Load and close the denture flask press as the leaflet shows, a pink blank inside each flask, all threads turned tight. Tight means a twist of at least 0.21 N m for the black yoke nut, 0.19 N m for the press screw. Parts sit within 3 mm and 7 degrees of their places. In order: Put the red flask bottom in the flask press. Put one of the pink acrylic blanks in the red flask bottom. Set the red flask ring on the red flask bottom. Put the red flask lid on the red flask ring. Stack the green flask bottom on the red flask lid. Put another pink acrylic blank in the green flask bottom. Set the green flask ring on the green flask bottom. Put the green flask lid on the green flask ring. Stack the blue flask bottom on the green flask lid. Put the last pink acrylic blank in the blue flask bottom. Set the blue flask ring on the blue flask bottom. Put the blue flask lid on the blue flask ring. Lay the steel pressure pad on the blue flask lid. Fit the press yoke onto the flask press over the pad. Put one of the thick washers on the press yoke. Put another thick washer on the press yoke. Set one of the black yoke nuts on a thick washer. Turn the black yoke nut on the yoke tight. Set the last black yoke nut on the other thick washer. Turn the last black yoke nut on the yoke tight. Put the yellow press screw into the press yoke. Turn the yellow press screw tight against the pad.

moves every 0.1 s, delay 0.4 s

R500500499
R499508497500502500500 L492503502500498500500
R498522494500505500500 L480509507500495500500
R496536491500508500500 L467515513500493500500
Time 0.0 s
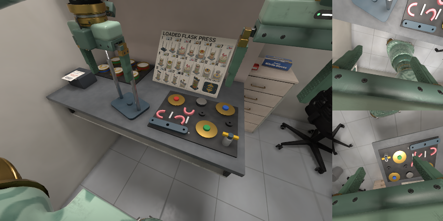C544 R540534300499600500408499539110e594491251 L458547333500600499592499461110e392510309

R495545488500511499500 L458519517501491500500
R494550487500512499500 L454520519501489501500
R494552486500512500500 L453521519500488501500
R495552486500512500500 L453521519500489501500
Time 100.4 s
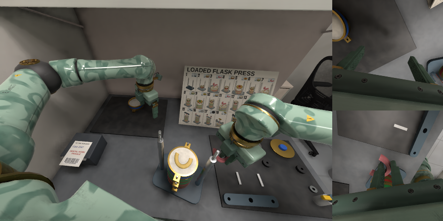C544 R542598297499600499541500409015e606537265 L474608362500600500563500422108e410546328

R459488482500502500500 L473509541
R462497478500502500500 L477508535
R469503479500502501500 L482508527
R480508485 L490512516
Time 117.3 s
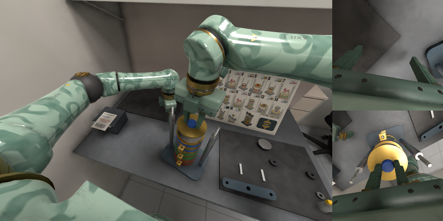C544 R515574312500600499581500441029e580521279 L500622362499600500519500402110e435556332

R500500499
R500508500
R499515501501500500500
R499515500
R500512500
R500509499
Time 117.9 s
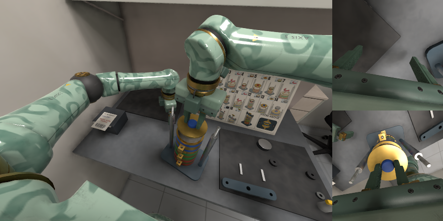C544 R515574312500600499581500441029e581521279 L500622362499600500519500402110e435556332

R500508499
R500505499
hold
hold
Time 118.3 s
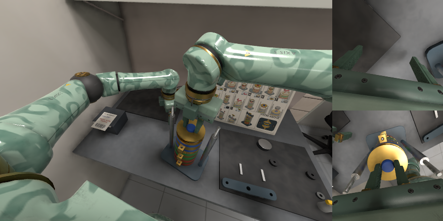C544 R515581312500600500581500441029e581525280 L500622362499600500519500402110e435556332

R500499499
R500499500500500500511
hold
hold
hold
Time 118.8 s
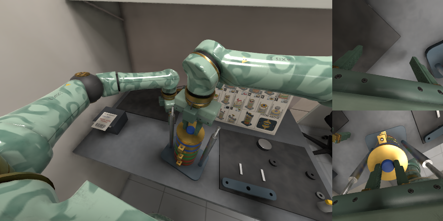C544 R515583312500600500581500441029e581526280 L500622362499600500519500402110e435556332

R500498499
R501488500
R505478501500501500500
R516480505500503500500
R529489510500505500500
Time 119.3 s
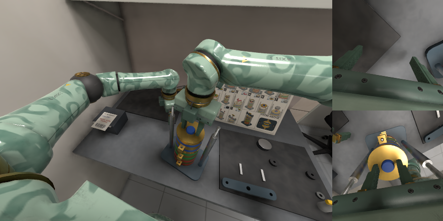C544 R515582312500600500581500441040e581526280 L500622362499600500518500402110e435556332

R541502511499504500500
R549512509499502500528
R552519506
R552521504500500500500
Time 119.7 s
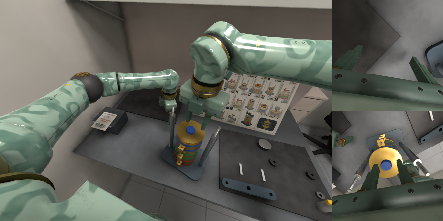C544 R522575315500600500579500438040e585521277 L500622362499600500519500402110e435556332

R551522504500499500500
R551522504
R551522505500498500500
R551523505
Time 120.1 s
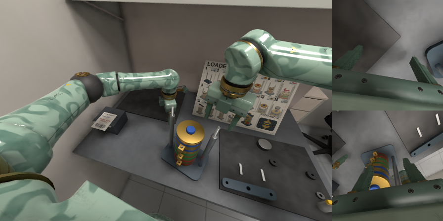C544 R544582318499600499578500437068e598525270 L500622362499600500519500402110e435556332

R550524504500499499500
R550525504500499499500
R549526504
R549526504500499500500
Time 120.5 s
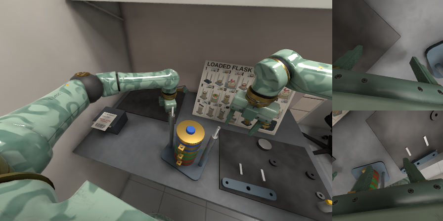C544 R566592320499600499579500439068e609530262 L500622362499600500519500402110e435556332

R549527505501498500500
R548527505
R544525504500499499500
R537523503
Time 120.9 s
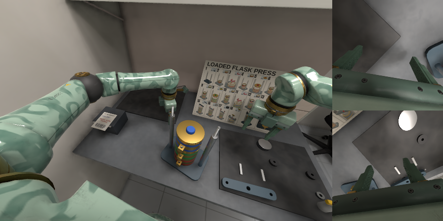C544 R587604322499600498580500440068e614536256 L500622362499600500519500402110e435556332

R523523502
R510522501
R502513501
hold
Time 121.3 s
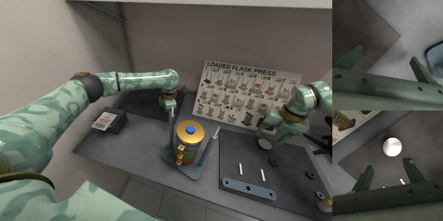C544 R606615324499600498581500441068e615542254 L500622362499600500519500402110e435556332

hold
hold
hold
hold
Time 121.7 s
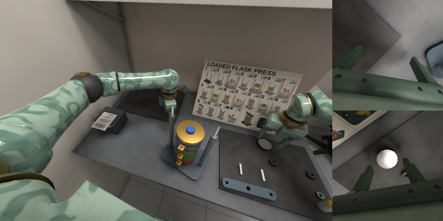C544 R609621324499600498581500441068e614546255 L500622362499600500519500402110e435556332

R500508500501499500500
R500517501
R500520501501500500500
R500517501
R500512501
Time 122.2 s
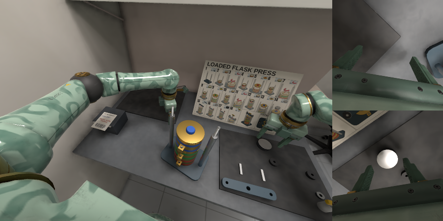C544 R609622325500600499581500442068e614546255 L500622362499600500519500402110e435556332

R499508500
R499504500
hold
hold
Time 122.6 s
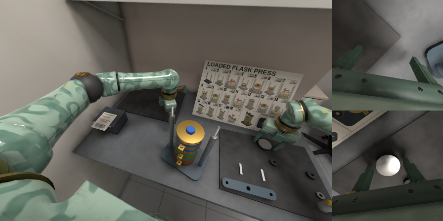C544 R609630325499600500581500442068e613551256 L500622362499600500518500402110e435556332

R500499499501500500460
R500499499501500500460
R500499499500500500460
R500499499500500500490
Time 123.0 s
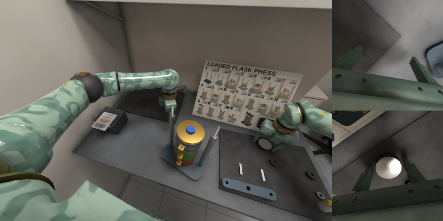C544 R609631325500600500581500442068e612552256 L500622362499600500519500402110e435556332

R500499499500500500490
R500499500500500500490
hold
hold
hold
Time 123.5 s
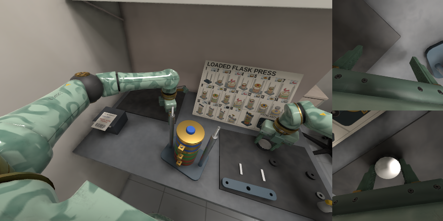C544 R609631325500600501581501442053e613551256 L500622362499600500519500402110e435556332

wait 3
R499499500
hold
hold
R499485499
R497472499
R488465499499498500500
R477465497498496500500
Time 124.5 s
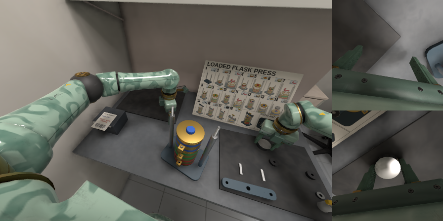C544 R609631325500600500581500442053e612551256 L500622362499600500519500402110e435556332

R467466496499495500500
R460468495499494501500
R456469494499493501500
R455469494500493500500
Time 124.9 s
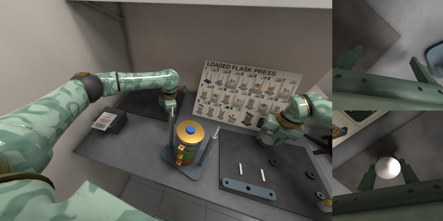C544 R604618325500600499583500444053e614544255 L500622362499600500519500402110e435556332

R455470494500493500500
R455471495500492501500
R454471495500492501500
R454472494500493500500
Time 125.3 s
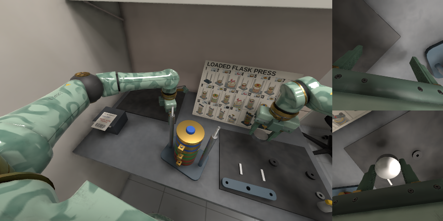C544 R586605323500600499588500452053e613537256 L500622362499600500519500402110e435556332

R454473493500493500500
R453474493500493500500
R453475493499493500500
R453475494500492500500
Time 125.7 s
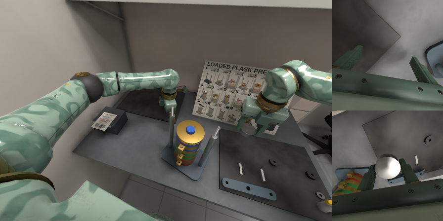C544 R567593320500600499593500462053e609530261 L500622362499600500519500402110e435556332

R453476493500492501500
R452476493500493501500
R453477493500493500500
R453480492500492500500
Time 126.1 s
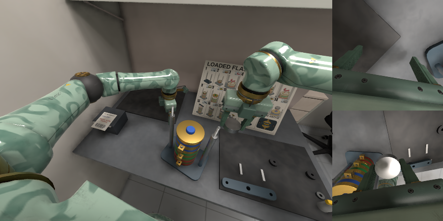C544 R547583318500600499596500473053e600524268 L500622362499600500519500402110e435556332

R456486491500491500500
R463494491500490501500
R476503494500492501500
R489509497
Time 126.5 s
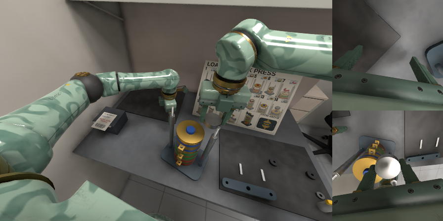C544 R527574315500600499599500484053e588518275 L500622362499600500519500402110e435556332

R496507498
hold
hold
hold
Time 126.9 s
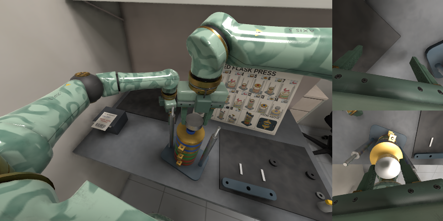C544 R516574312500600499600500494053e580518278 L500622362499600500518500402110e435556332

hold
hold
hold
R501499499
hold
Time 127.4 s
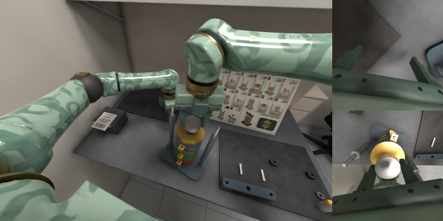C544 R515575312499600499600501494053e580519278 L500622362499600500519500402110e435556332

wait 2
R499505500501499500500
R498511500
R498513500501500499500
R499511500
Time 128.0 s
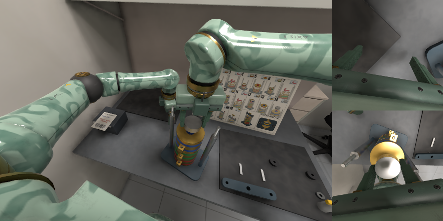C544 R515575312499600499600501494053e580519278 L500622362499600500519500402110e435556332

R500510499
R500508499
R500505499
hold
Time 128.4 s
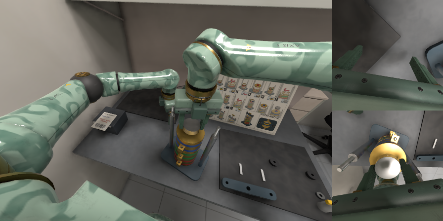C544 R515580312500600500600500495053e580521279 L500622362499600500519500402110e435556332

hold
R500503500500500500511
hold
hold
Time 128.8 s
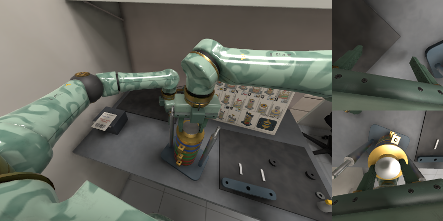C544 R515582312500600500600500495053e580523280 L500622362499600500519500402110e435556332

R500499499
R500492499
R500478500
R500463500
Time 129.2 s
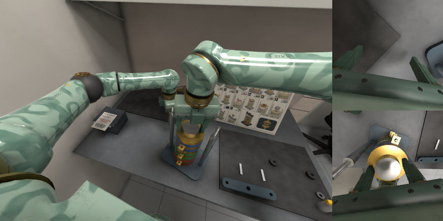C544 R515583312500600500600500495064e580523280 L500622362499600500518500402110e435556332

R500452500
R505449497499497500500
R512450490499493500500
R521458484499489500500
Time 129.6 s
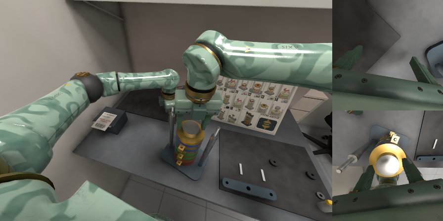C544 R515575312500600500600500495064e580518278 L500622362499600500518500402110e435556332

R527469479499484500500
R530484478499482501500
R529499479500481500500
R527515481500481500500
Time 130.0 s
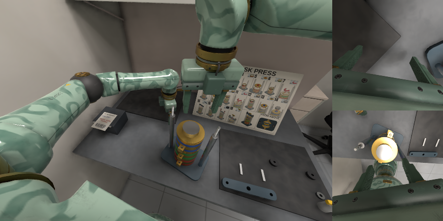C544 R520554309500600499600500504064e583505272 L500622362499600500519500402110e435556332

R524528483499481500500
R523536484499481500500e527525491
R523539484499481500500e526526490
R523540484499482500484
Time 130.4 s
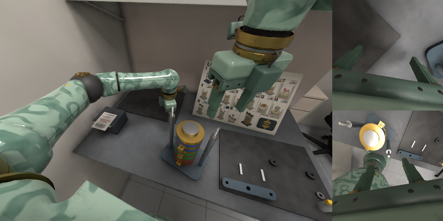C544 R532553300499600500595501531064e595504264 L500622362499600500519500402110e435556332

R522539484500482500500
R522539484500481500500
R522539484500481500500
R522540484500481500500
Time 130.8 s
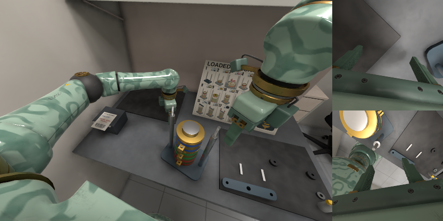C544 R542569294499600499583501556054e606514259 L500621362499600500518500402110e435556332

R522539485500482501500
R522538485500482501500
R522539485500481500500
R521539485500481500500
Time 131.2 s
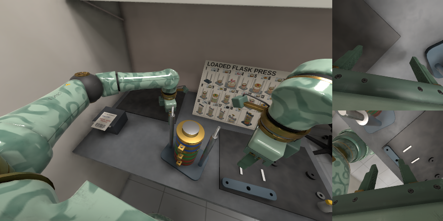C544 R552586287500600499564501577048e615523252 L500621362499600500519500402110e435556332

R521538485500482500500
R517534488500487500500
R509530493500493500500
R503521497500497500500
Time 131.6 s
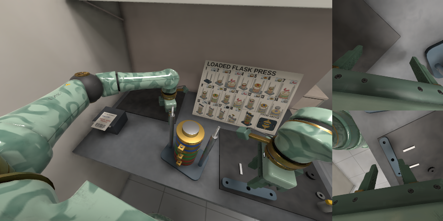C544 R561603281499600499540501592048e621532243 L500621362499600500519500402110e435556332

hold
hold
R500499500
hold
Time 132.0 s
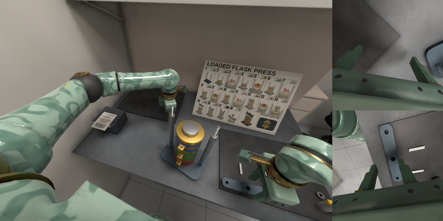C544 R566616278499600499527502596048e623538239 L500621362499600500519500402110e435556332

R501502501502500499500
R502507502505500498500
R503510503507500498500
R503511503508500498500
R503511503508499497500
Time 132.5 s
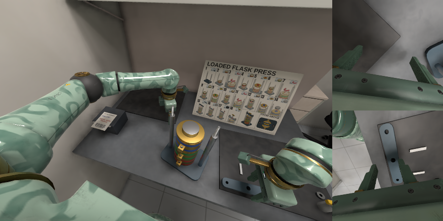C544 R567617278499600499527501596048e624538239 L500621362499600500519500402110e435556332

R503511503508499497500
R503511503506500498500
R502512502
R501512501501500500500
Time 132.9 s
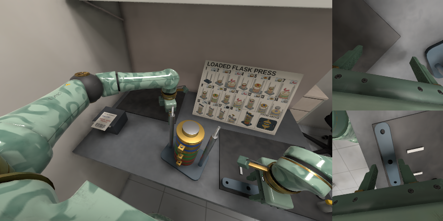C544 R568621280503600509527490596048e624541238 L500621362499600500518500402110e435556332

R501511501
R500508501
hold
hold
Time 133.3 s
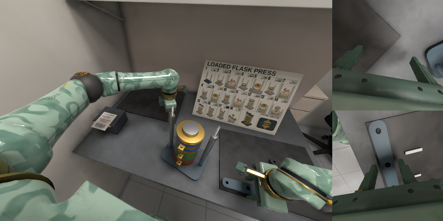C544 R569627281505599516526483595048e624544238 L500621362499600500518500402110e435556332

R500499500500500500460
R500499500500500500460
R500500500500500500460
R500500500500500500490
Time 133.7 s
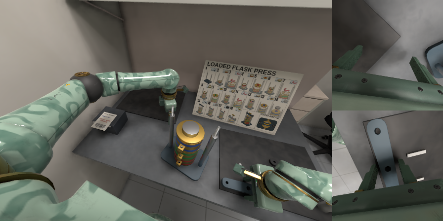C544 R569629281505599516526483595048e624546238 L500621362499600500519500402110e435556332

R500500500500500500490
R500500500500500500490
hold
hold
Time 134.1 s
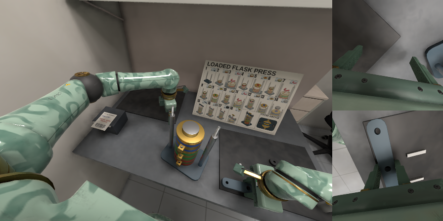C544 R569629281505599516526483595032e624546238 L500621362499600500519500402110e435556332

R500486499497500501500
R499472500494500502500e500479502
R495460508493502502500
R491453515493504502500
R488451522493505503500
R487453526493505503500
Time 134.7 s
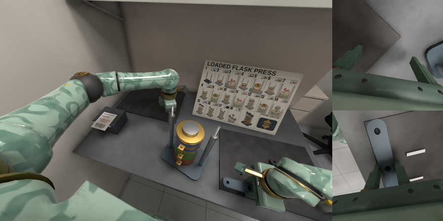C544 R569624281503599511526488596032e624542238 L500621362499600500518500402110e435556332

R486455528495505501500
R484456528499505500500
R481457527501506500500
R479458526501506500500
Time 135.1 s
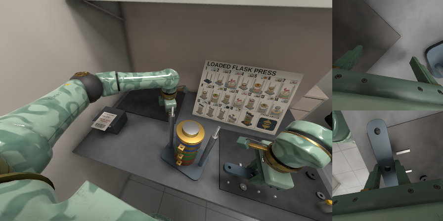C544 R565605289500600500533500594032e620531245 L500621362499600500519500402110e435556332

R475460525500506499500
R470462524501506499500
R466465522501506500500
R463468520501505500500
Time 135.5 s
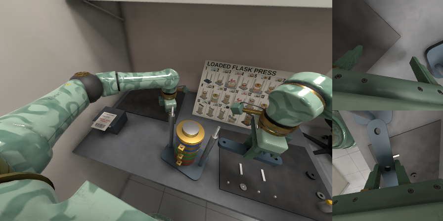C544 R557587301499600499540502591032e612522255 L500621362499600500519500402110e435556332

R460470519501505500500
R458472517501505500500
R457473516500506500500
R459475515501505500500
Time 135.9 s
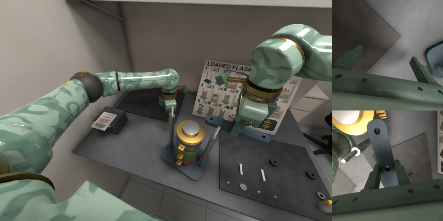C544 R543573311499600499548501588032e600514265 L500621362499600500519500402110e435556332

R466479512501504500500
R476484508501503500500
R488491504
R497496501
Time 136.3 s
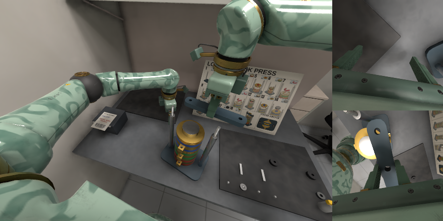C544 R525562318499600498555502583032e583508273 L500621362499600500519500402110e435556332

hold
hold
R496500489500501500500
R492502480500502500500
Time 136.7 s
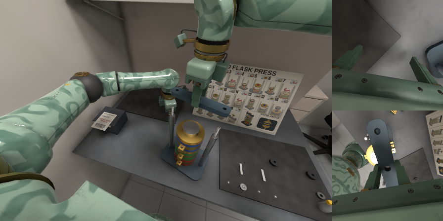C544 R518559320499600499557501582032e576506275 L500621362499600500518500402110e435556332

R491503478
R493504482500501499500
R496506489
R498508495
